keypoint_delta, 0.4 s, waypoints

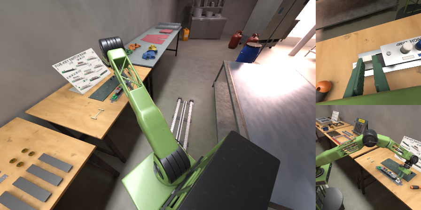R -315 636 955, 69 69 -22, -30 0 -95, 19. Base. Camera 676, 0 74 68, 100 0 0

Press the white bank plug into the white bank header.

R504504498492505494498505511 B500499500
